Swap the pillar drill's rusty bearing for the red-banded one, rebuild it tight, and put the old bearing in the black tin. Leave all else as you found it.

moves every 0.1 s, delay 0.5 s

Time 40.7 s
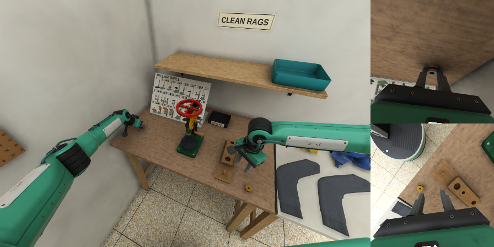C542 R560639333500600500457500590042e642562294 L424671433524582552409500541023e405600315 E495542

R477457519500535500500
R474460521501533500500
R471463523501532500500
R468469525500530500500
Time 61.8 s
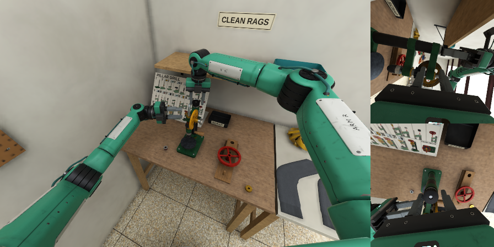C543 R515607402500600500598500482046e580549334 L496612392600500494500400500036e412618306 E495542

R502499498500500499460
hold
hold
hold
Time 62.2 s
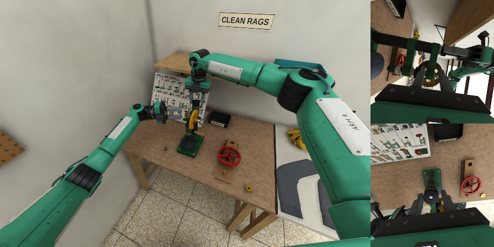C543 R515607402500600500593500464046e580549334 L496612392600500494500400500036e412618306 E495542

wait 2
R503498499500477500500
R503498499500454500500
R502498499500445500500
R502498499501444500500
R501498499501445500500
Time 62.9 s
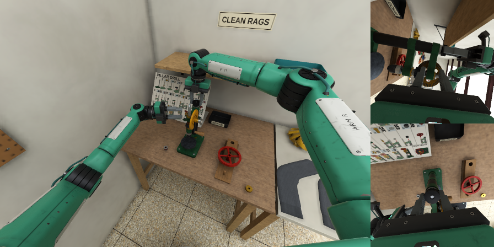C543 R515607402500600500593500464037e580549334 L496612392600500494500400500036e412618306 E495542

R501498499501444500500
R501498499500444500500e494499501
R501498499501445500500
R501498499501445500500
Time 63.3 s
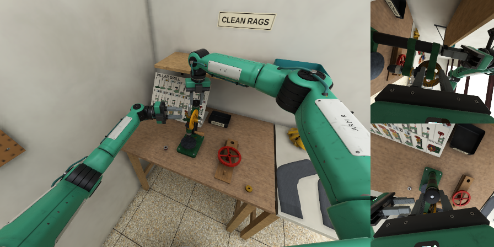C543 R515607402500600500598500518037e580550334 L496612392600500494500400500036e412618306 E495542

R501498499501445500500
R501498499501445500500
R501498499501445500500
R501498499501445500500
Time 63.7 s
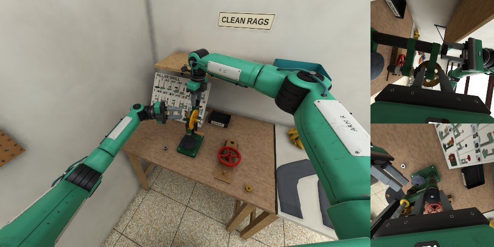C543 R515607402500600500553501585037e579551334 L496612392600500494500400500036e412618306 E495542

R500498499501445500500
R500498499501445500500
R501498499501445501500
R501498499501445501500
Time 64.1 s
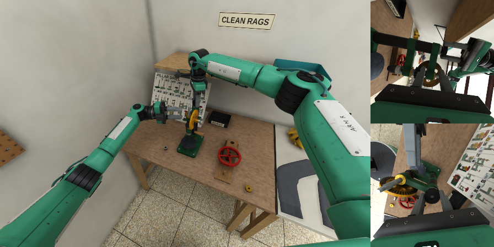C543 R515607402500600499473501596037e579551334 L496612392600500494500400500036e412618306 E495542

R501498499501449501510
R501499499500468500509
R501499498500488500500
hold
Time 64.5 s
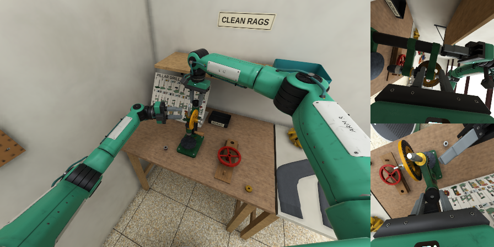C543 R515607403501600499410501544037e579552334 L496612392600500494500400500036e412618306 E495542

R500499498500504501500
R499499499500524500500
R500499499500544500500
R500499498500553500500
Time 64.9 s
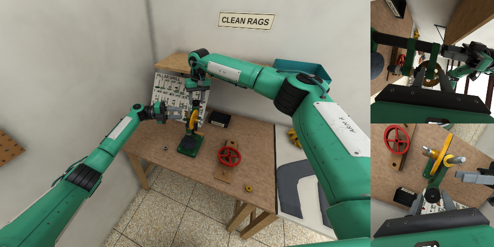C543 R515607403501600500403500478047e579553335 L496612392600500494500400500036e412618306 E495542

R500499498500555500500
R500499499500555500500e496497500
R500499499500555500500
R500498499500555500500
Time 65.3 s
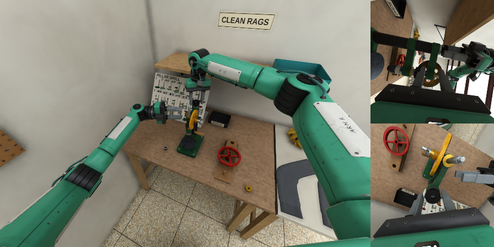C543 R515607403500600500400500491046e579553335 L496612392600500494500400500036e412618306 E495542

R500499498500555500500
R500499499500556500500
R500499499500555500500
R500499498500555500500
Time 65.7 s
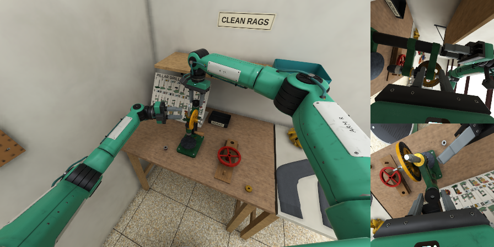C543 R515607403500600500425500566046e579552334 L496612392600500494500400500036e412618306 E495542

R500499498500555500500
R500499499500555500500
R500499499500555500500
R500499498500555500500
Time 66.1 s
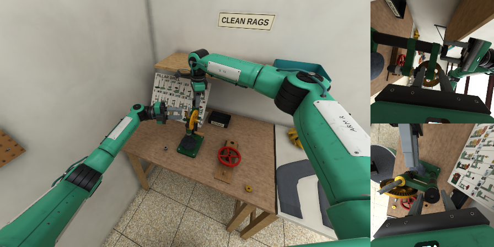C543 R515607403500600500499500600046e579552334 L496613392600500494500400500036e412618306 E495542

R501499498500555500500e497496500
R500499499500555500500
R500498499500555500500
R500498499500555500500
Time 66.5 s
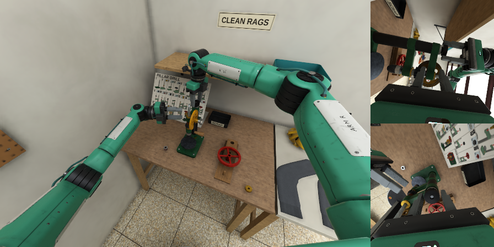C543 R515607403500600500566500575046e579551334 L496613392600500494500400500036e412618306 E495542

R500499498500555500500
R500499498499555500500
R500499498499555500500
R500499499500555500500
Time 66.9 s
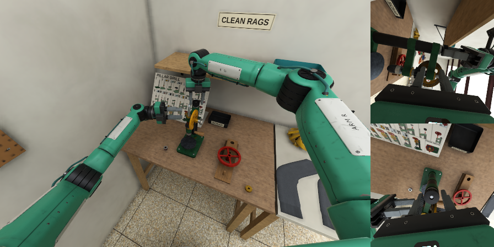C543 R515607403500600500600500492046e579549334 L496612392600500494500400500036e412618306 E495542

R500499499500555499500
R500499499500555500500
R500499498500551500500
R501499498500532500500
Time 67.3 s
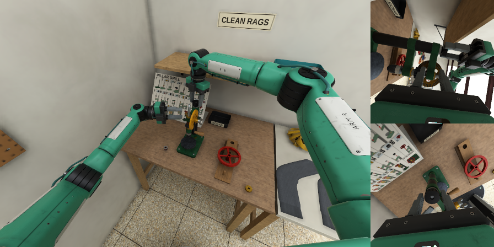C543 R515607403500600500561500420046e579548334 L496612392600500494500400500036e412618306 E495542

R500499499500512500500
R500499499
R500499498500499500460
R500499498500499500460
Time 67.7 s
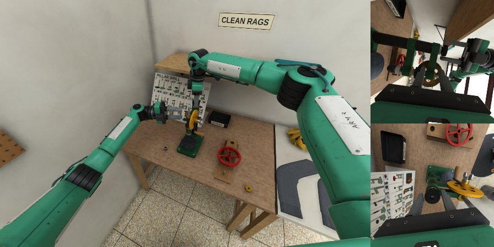C543 R514607403500600500482500402046e579547334 L496612392600500494500400500036e412618306 E495542

R500498499500500500460
R500498499500500500490
R500498499500500500490
R500498499500500500490
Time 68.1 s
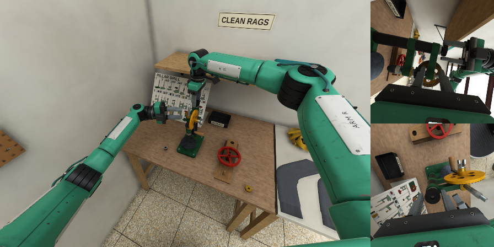C543 R515607403500600500454500411046e579547334 L496612392600500494500400500036e412618306 E495542

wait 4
R500498499500477500500
R500498499500454500500
R500498499500446500500
R500498498500445500500
R500498498500444500500
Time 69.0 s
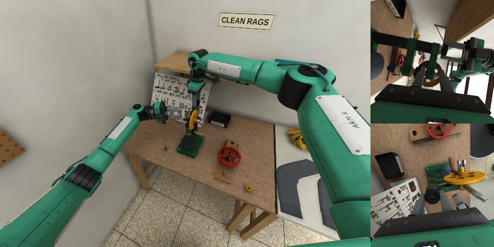C543 R515607403500600500455500411037e579547334 L496612392600500494500400500036e412618306 E495542

R500498498500445500500
R500498498500445500500e496500500
R500498498500445500500
R500498498500445500500
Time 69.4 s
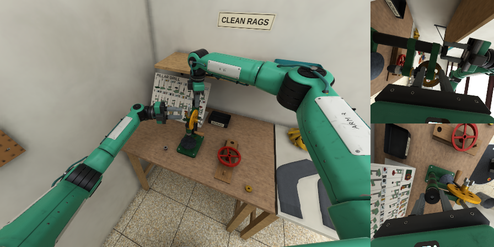C543 R515607403500600500518500402037e579548334 L496612392600500494500400500036e412618306 E495542

R500498498500444500500
R500498498500444500500
R500498498500445500500
R500498498500445500500
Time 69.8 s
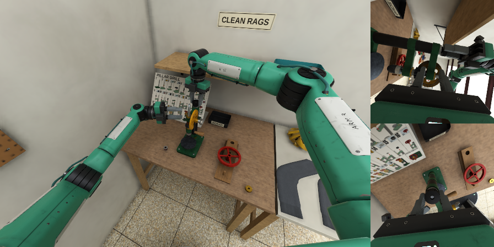C543 R515607402500600500585500447037e579548334 L496612392600500494500400500036e412618306 E495542

R501498498500445500500
R501498498500445500500
R501498498500445500500
R501498498500445500500
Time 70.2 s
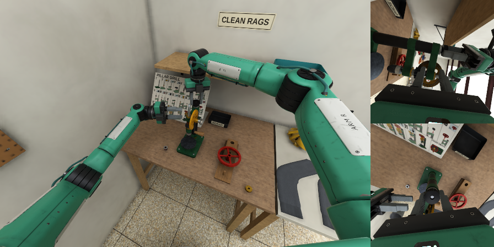C543 R515607402500600500596500528037e579549334 L496612392600500494500400500036e412618306 E495542

R501498498500445500500
R501498498500445500500
R501498498500445500500
R501498498500445500500
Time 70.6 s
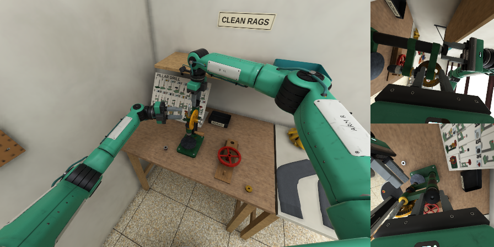C543 R515607402500600500544500590037e579551334 L496612392600500494500400500036e412618306 E495542

R501498498500445500500
R501498498500445500500
R501498498500444500500
R501498498500445500500
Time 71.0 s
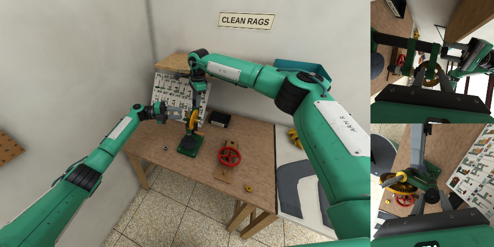C543 R515607402500600500463500593037e580552334 L496612392600500494500400500036e412618306 E495542

R501498499500449500510
R501498499500468500500
R500498498500489500500
hold
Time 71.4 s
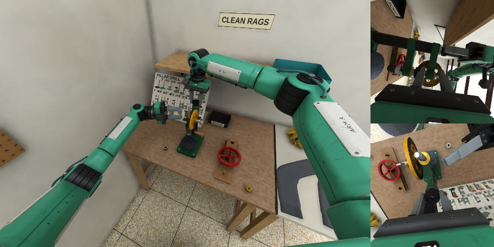C543 R515607402500600500406500535037e580553334 L496612392600500494500400500036e412618306 E495542

R500500499500504500500
R500500499500523500500e495498501
R500499499500544500500
R500498498500553500500
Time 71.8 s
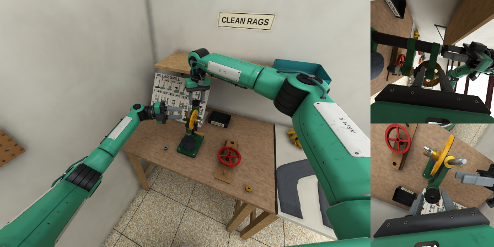C543 R515607403500600500403500476047e580553335 L496612392600500494500400500036e412618306 E495542

R500499498500555500500
R500499499500555500500
R500499499500555500500
R500499499500555500500
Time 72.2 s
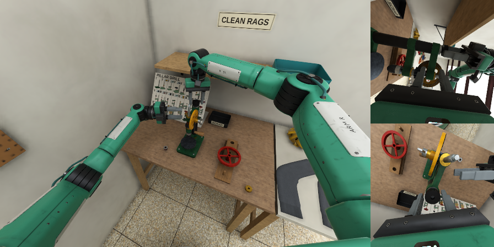C543 R515607402500600500400500500047e579553334 L496612392600500494500400500036e412618306 E495542

R500498499500555500500
R500498498500555500500
R500499498500555500500
R501499499500555500500
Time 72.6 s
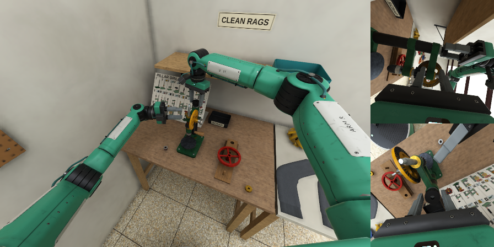C543 R515607402500600500432501574047e579552334 L496613392600500494500400500036e412618306 E495542

R500499499500555500500e496497500
R500499498500555500500
R500499498500555500500
R500499499500555500500
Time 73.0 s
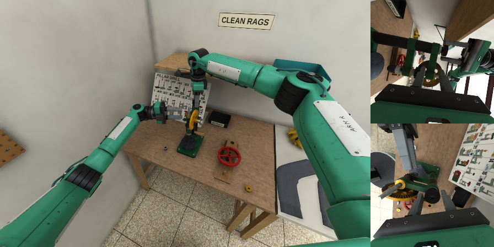C543 R515607402500600499509501600047e579552334 L496613392600500494500400500036e412618306 E495542

R500499499500555499500
R500499498500555499500
R500499498500555500500
R501499499500555500500
